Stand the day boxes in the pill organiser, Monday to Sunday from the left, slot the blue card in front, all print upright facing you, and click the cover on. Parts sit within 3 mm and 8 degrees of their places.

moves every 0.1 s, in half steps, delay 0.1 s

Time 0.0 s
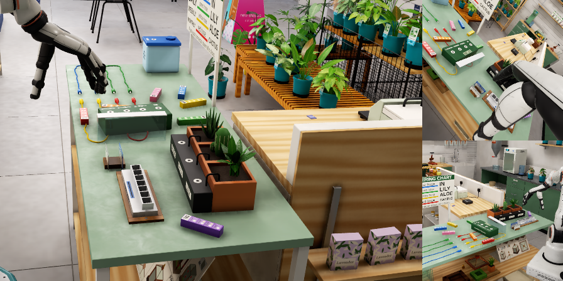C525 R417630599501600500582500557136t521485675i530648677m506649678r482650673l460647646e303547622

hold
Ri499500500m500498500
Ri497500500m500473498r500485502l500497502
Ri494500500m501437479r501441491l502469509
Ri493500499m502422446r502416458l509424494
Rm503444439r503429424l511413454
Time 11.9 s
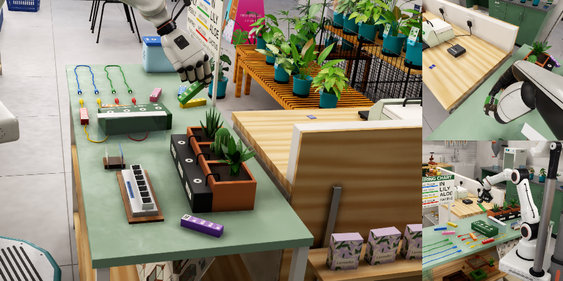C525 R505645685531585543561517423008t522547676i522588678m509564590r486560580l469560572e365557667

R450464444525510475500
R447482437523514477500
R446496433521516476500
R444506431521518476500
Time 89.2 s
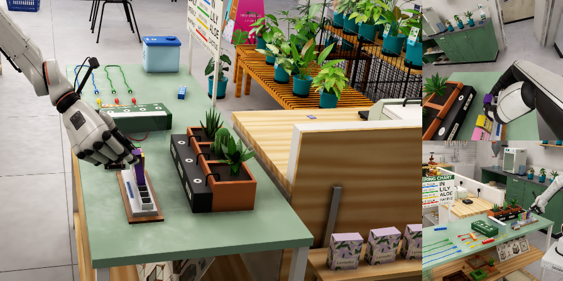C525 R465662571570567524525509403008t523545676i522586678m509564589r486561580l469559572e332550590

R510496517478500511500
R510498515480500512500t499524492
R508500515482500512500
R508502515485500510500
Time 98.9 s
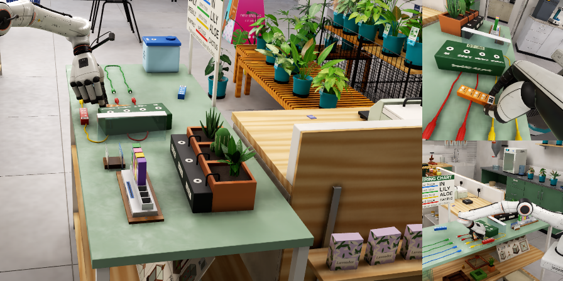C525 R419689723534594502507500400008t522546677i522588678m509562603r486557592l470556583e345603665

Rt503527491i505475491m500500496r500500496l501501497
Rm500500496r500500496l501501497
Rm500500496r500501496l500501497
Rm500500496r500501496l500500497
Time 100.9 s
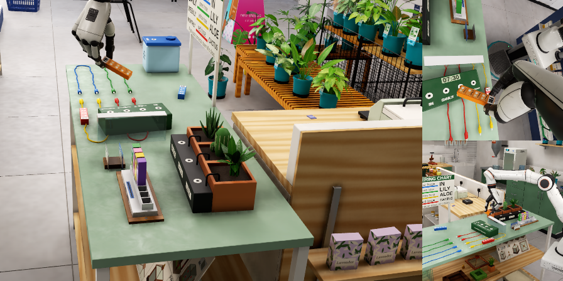C525 R426637693512587547455547424008t521546677i522587678m510564589r486561580l469559572e349564624

R519498410518528520500
R519502412516528520500
R517502413516528520500
R514504415518528518500
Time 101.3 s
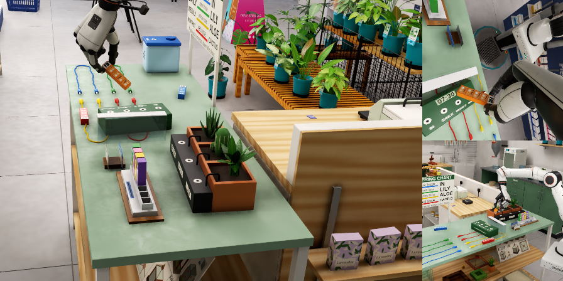C525 R430636674511582556434548442008t521546677i522587678m510564589r486561580l469559572e350560612

R512504417518528516500
R512504417518528516500
R512504421516528514500
R513504423517528512500
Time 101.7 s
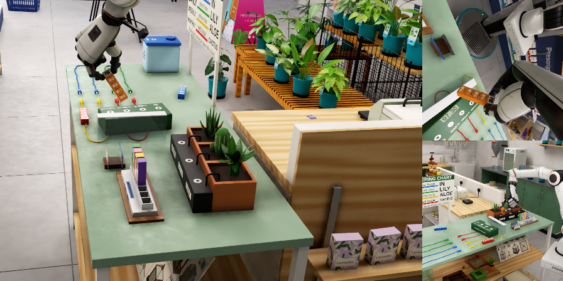C525 R434637656513575565417545466008t521546677i522587678m510564589r486561580l469559572e351558602

R511504423519528512500
R509504425521528513500
R509506425519530510500
R511504425519530508500
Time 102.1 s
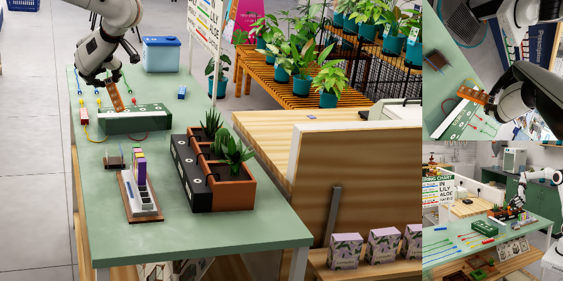C525 R437638640521566572409539491008t521546677i522587678m510564589r486561580l469559572e351558593

R511504427521530509500
R509504429521530509500
R509506429521530507500
R509504429522530505500
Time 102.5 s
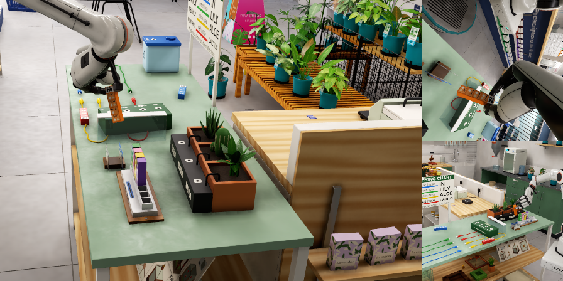C525 R441638624534557575407532518008t521546677i522587678m510564589r486561580l469559572e351558585

R508504431520530504500
R508504431520530504500
R508504431522530505500
R509506429522530503500
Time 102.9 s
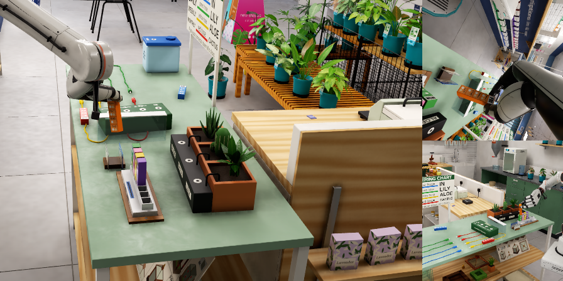C525 R444639608549546574413523544008t521546677i522587678m510564589r486561580l469559572e351558577

R508506431522532501500
R508506431522532501500
R509504429520530500500
R511506427520530498500
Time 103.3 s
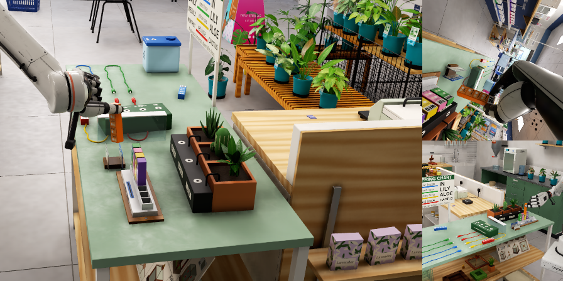C525 R448640592565535568425511566008t521546677i522587678m510564589r486561580l469559572e350560569

R513508429522532499500
R515510427522532499500
R517510426521532496500
R519516424521532494500
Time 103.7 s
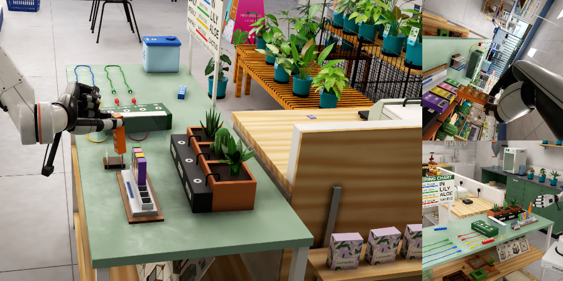C525 R452641575579524556443499582008t521546677i522587678m510564589r486561580l469559572e351563561

R523522426521530494500
R532532433521528496500
R539540444521526496500
R536542472514518498500
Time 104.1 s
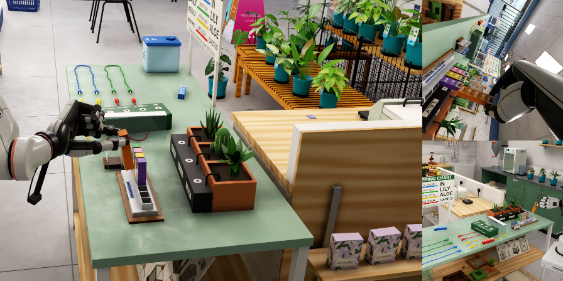C525 R458646557590514541461485591008t521546677i522587678m510564589r486561580l469559572e354570552

R526538499508508499500
R515522508
hold
hold
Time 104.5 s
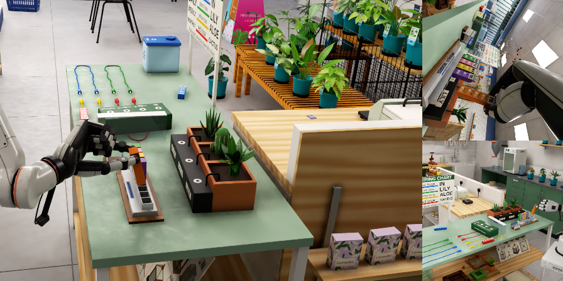C525 R465653553593510535468478592008t521546677i522587678m510564589r486561580l469559572e360577547

R498498504
hold
hold
hold
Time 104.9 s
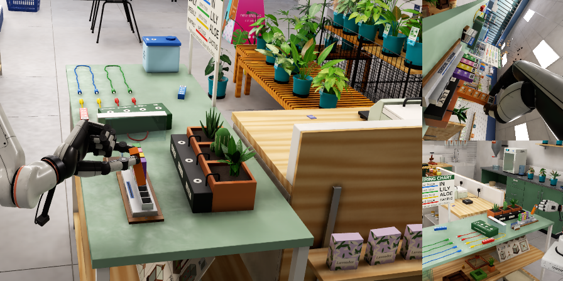C525 R465653553593510534468478592008t521546677i522587678m510564589r486561580l469559572e359577547

R497500506
R497500506502500500500
R500498504
hold
hold
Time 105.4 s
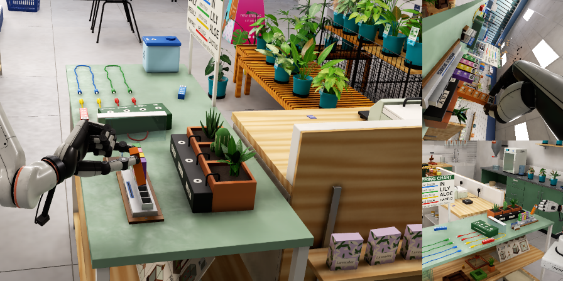C525 R465654554593510534468477592008t521546677i522587678m510564589r486561580l469559572e360577548

R501506512498500500500
R503512525
R504516535498500500500
R504518535
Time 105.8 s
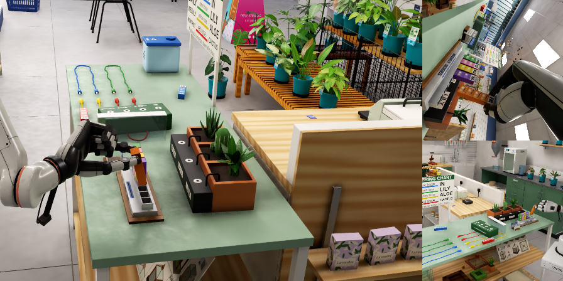C525 R465655556593510534468478592008t521546677i522587678m510564589r486561580l469559572e360577548

R500518530
R499518522
R498516514
R497516508
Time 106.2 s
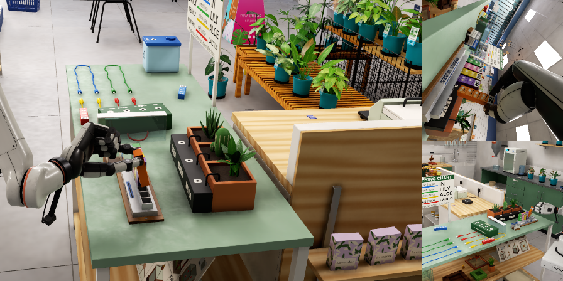C525 R466659563593510534469479592008t521546677i522587678m510564589r486561580l469559572e362578550

R498510504
R498506500
R495502495
R491500491500500502500t504527491
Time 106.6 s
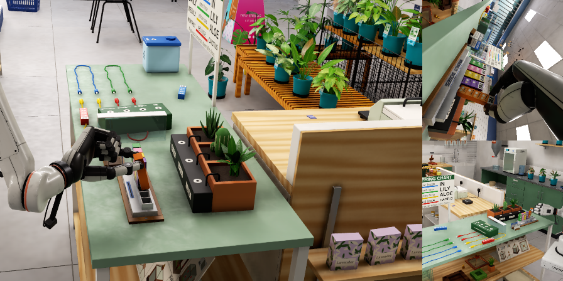C525 R466662563593510534468479592008t521546677i522587678m510564589r486561580l469559572e363579549

R491500489496500503500
R493498489491500505500
R502494502483500510500
R508492517476500515500
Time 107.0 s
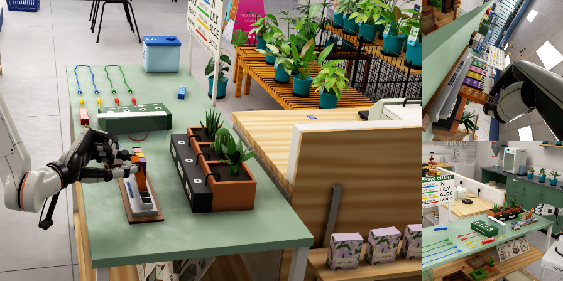C525 R465663561593513534469481593008t523546677i522587678m510564589r486561580l469559572e362578549

R511492524474500519500
R511494522474500519500
R511494522476500515500
R508498519483502510500
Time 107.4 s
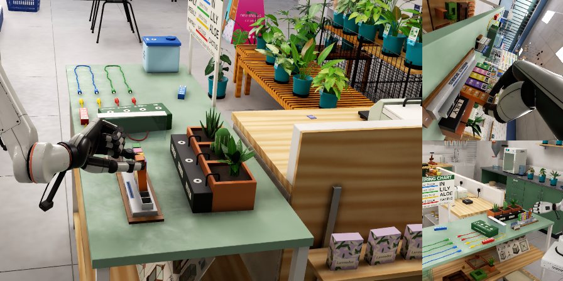C525 R468663565590530530470494595008t524546677i522587678m510564589r486561580l469559572e358570557

R504500517
R501502510500500500500
hold
Rt501527491
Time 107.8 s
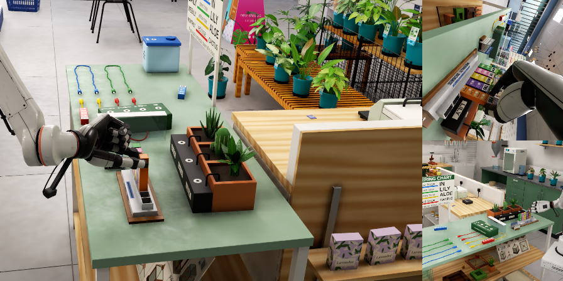C525 R469663568589536527471500596008t523546677i522587678m510564589r486561580l469559572e357567560

hold
hold
R498500504502500498500t501514496i502487496
R498502504504500497500t501500500i500499500
Rt501499500i500501500
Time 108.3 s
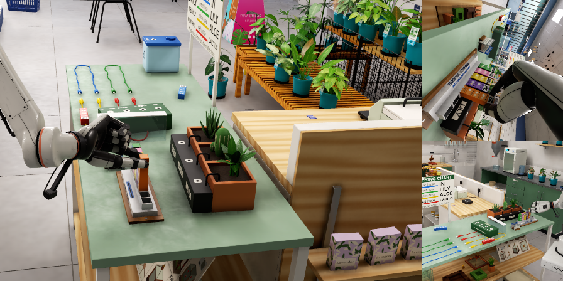C525 R469664568589535528471499596008t522546677i522588678m510564589r486561580l469559572e358568560

Rt501499500i500501500
Rt501499500i500502500
Rt500498500i499502500
Rt499491499i499508499m500497504r500497504l500498504
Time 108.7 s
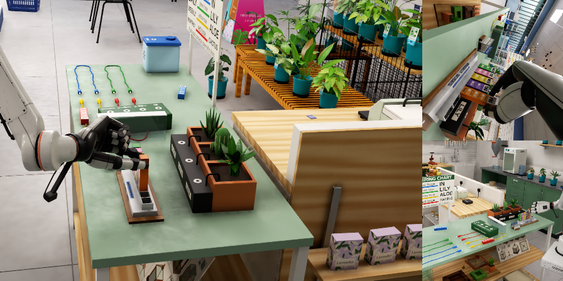C525 R469664568590534528471498596012t523544677i522590678m510564589r486561580l469559572e358568560

Ri500508499m500499505r500496505
Rt499494500i500506500m499499511r500498509l501498508
Rm499501507r500499505l501499506
Rm500500503r500500504
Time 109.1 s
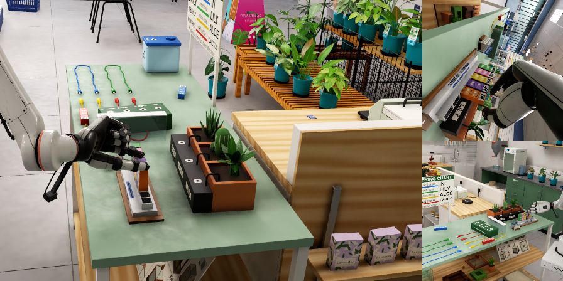C525 R469664568590534528471498596023t522536676i521598678m509562595r486557585l469557577e358568560

Ri500499500m500500503r500500503l500500502
R496496502m500500503r500500503l500500503
R486486498r500500503
R476474495m500500503r500500503
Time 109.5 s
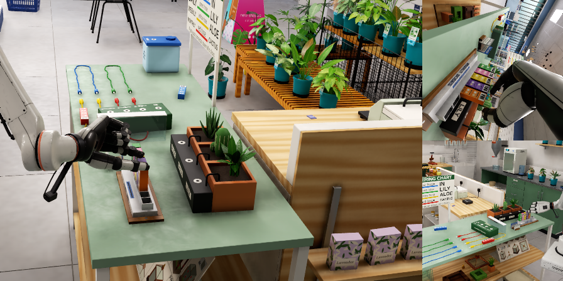C525 R469664568590534528471498596024t522535677i521599678m509562601r486558591l469556582e358568560

R477472493m500500503l501499501
R480478496m500500503
R488486499m500500503
R496494500
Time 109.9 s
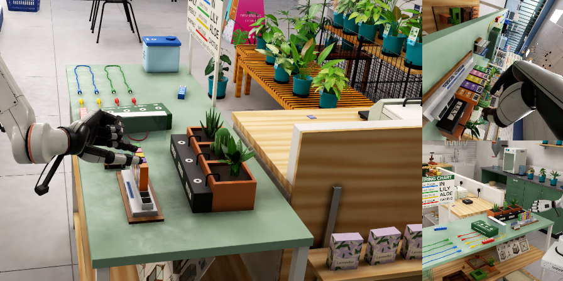C525 R464659567590534528471498596024t522535677i521599678m509562604r486557593l470555584e353565561

hold
hold
hold
B505504500
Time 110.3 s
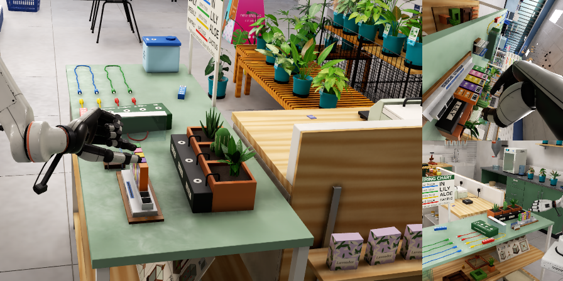C525 R464658567590534528471498596024t522535677i521599678m509562606r486557593l470555584e353564561

B512512500
B521520500
B529527500
B536533499
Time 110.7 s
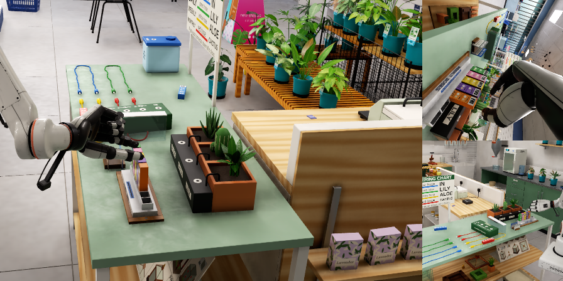C525 R465658573590534528470498596024t522535677i521598678m509562606r486557593l470555584e354564568

B541538499
B545541500
B547543500
B547543499
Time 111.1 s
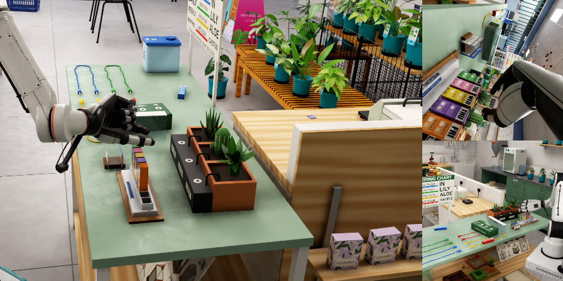C525 R471658596590534528471498596024t522535677i521598678m509562606r486557593l470555584e359564591

B545542499
B542539500
B537535500
B531529500
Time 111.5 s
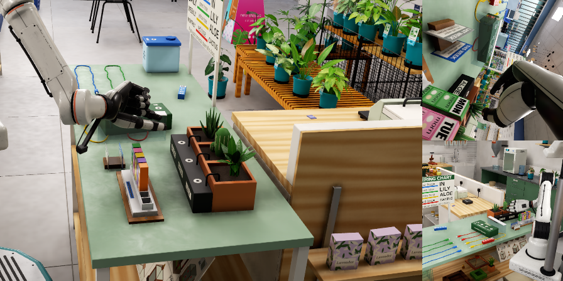C525 R477658623590534528471498596024t522535677i521598678m509562606r486557593l470555584e365564617

B524522500
B515514500
hold
hold
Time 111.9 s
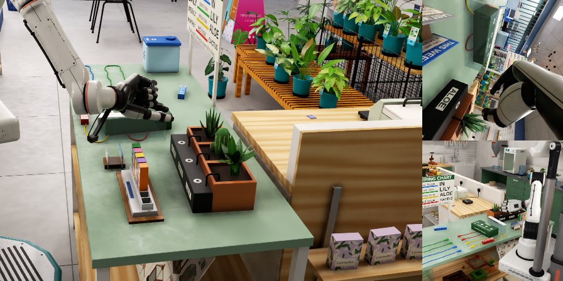C525 R480658637590534528471498596024t522535677i521598678m509562606r486557593l470555584e368564631

hold
hold
hold
hold
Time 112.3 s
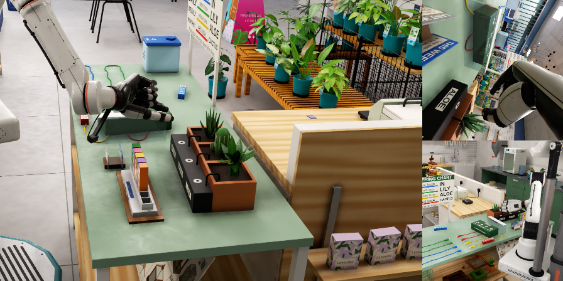C525 R480658637590534528471498596024t522535677i521598678m509562606r486557593l470555584e368564631

R498498502
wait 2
R498486514489490495500
R501476528477482487500
R501478538473478487500
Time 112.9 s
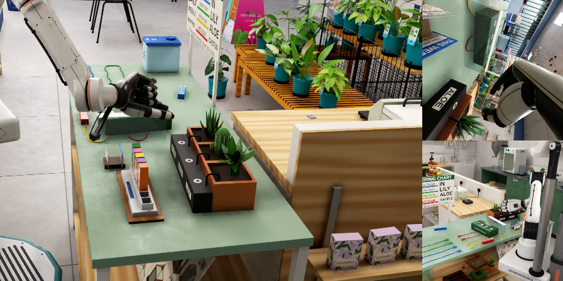C525 R480656639589533530466505594024t522535677i521598678m509562606r486557593l470555584e368564632

R501488542473476487500
R503490545475474487500
R503494547477474489500
R503496545477474489500
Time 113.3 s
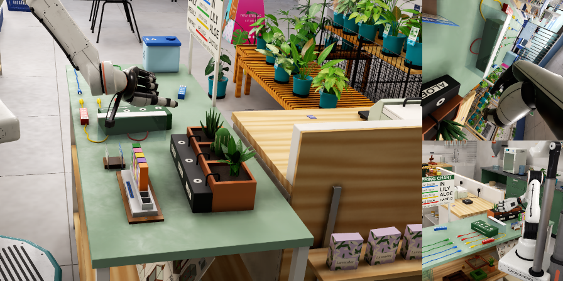C525 R480654649586531540452527583024t522535677i521598678m509562606r486557593l470555584e367561637

R501498544477472487500
R503500545477472487500
R503500545477474487500
R503500545477474487500
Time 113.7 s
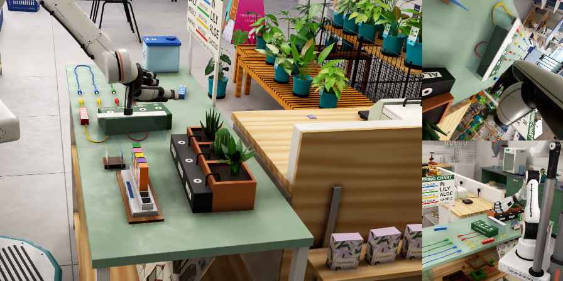C525 R481654659580531552440545565024t522535677i521598678m509562606r486557593l470555584e368561642

R503498545479472487500
R503500545479472487500
R503502545479472487500
R503502545479472487500
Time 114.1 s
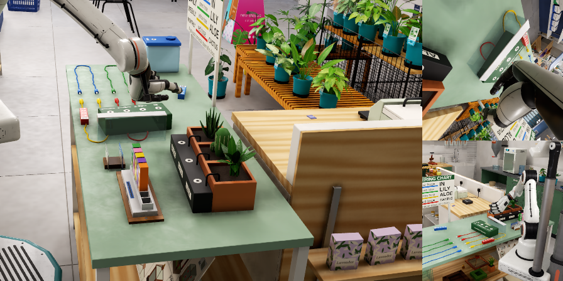C525 R481654670571532563434561543024t522535677i521598678m509562606r486557593l470555584e370561646

R503502545479472487500
R505502545482472486500
R505502543482472486500
R503500543482472486500
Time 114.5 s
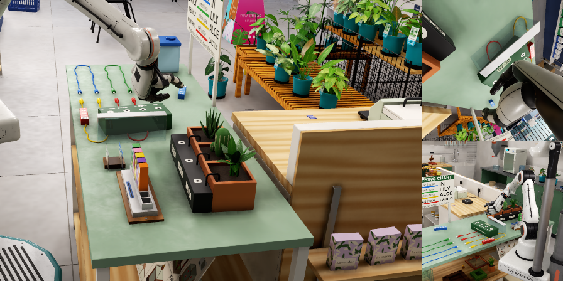C525 R482655680559536572434573518024t522535677i521598678m509562606r486557593l470555584e371561650

R503500545482472486500
R505502545482470486500
R505502545483470488500
R505500543484472486500
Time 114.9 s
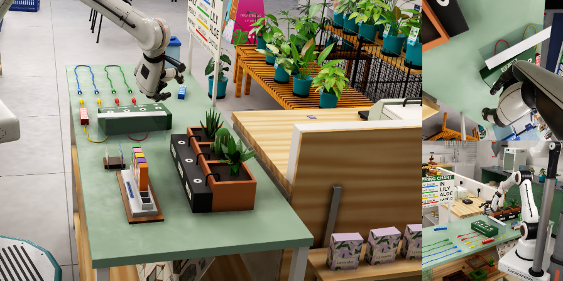C525 R483656690546541579441581493024t522535677i521598678m509562606r486557593l470555584e373562655

R503502545484472486500
R503500545484470486500
R505500547484470484500
R505500547484470484500
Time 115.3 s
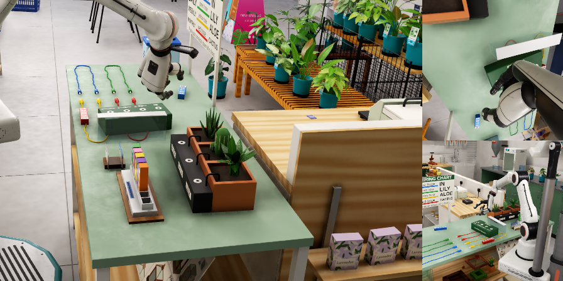C525 R483657701532546583455584470024t522535677i521598678m509562606r486557593l470555584e375563660

R505502545484470486500
R505502545486472486500
R505500547486472484500
R503498547486470484500
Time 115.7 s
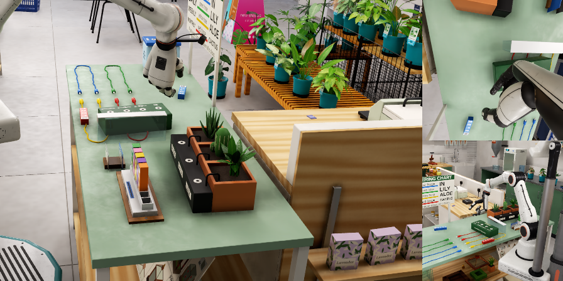C525 R484659711518553582473583452024t522535677i521598678m509562606r486557593l470555584e377565666

R503498547486470484500
R503502547484470484500
R504502549484470486500
R504500549486470486500
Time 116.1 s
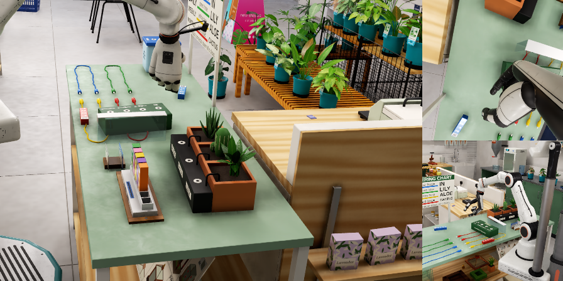C525 R484659721506562578496579438024t522535677i521598678m509562606r486557593l470555584e378566671

R504498549488470484500
R502500549486470484500
R502500549486470484500
R504500551486470484500
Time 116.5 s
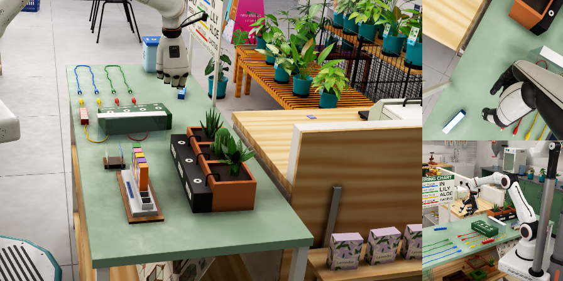C525 R485660732495570571520570432024t522535677i521598678m509562606r486557593l470555584e380568678

R502502549486470486500
R502502551486470486500
R502500551488470484500
R502500551488470484500
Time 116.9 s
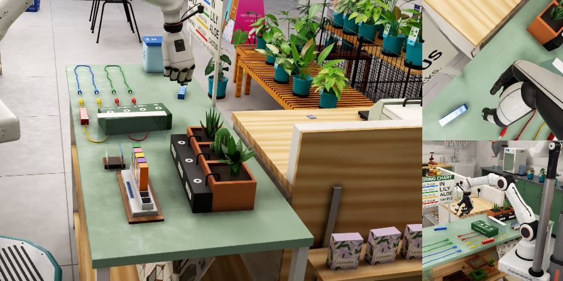C525 R485661742487579560543559432024t522535677i521598678m509562606r486557593l470555584e381571684

R502500551486470484500
R502502553486470484500
R502504553486470484500
R502504553486470484500
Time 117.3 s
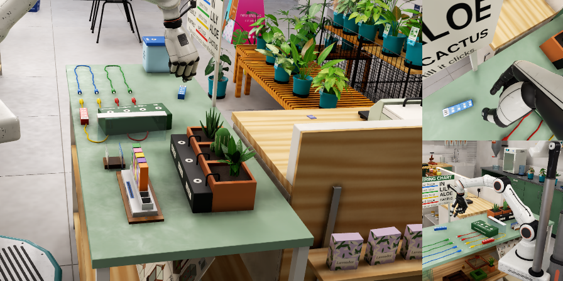C525 R486663753483587547565546439024t522535677i521598678m509562606r486557593l470555584e381574691

R500506552486472486500
R500506552484470484500
R500506552484470484500
R500506554486470486500
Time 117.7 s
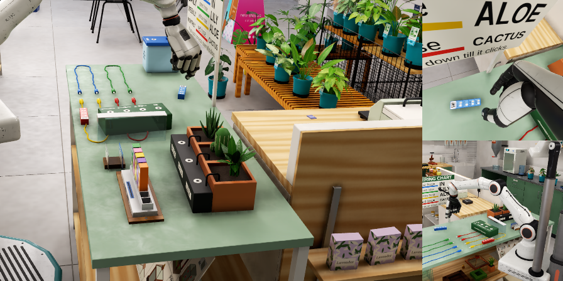C525 R486665764484593532582531451024t522535677i521598678m509562606r486557593l470555584e381578698

R500510552484470486500
R500514552484472484500
R500514552484472484500
R500518550484470486500
